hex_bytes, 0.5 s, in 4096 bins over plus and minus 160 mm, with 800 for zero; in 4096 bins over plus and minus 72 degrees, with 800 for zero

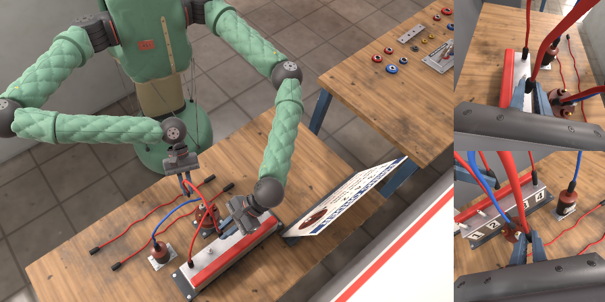R -129 1058 490, 19 72 -67, -96 0 -27, 11. L -11 1049 345, -63 70 -33, -46 0 89, 17. Base. Camera 1242, 0 85 52, 100 0 0

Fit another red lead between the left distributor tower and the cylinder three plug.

8D24769AA5D78909F7FFF8D677199676388588DFFF800800800
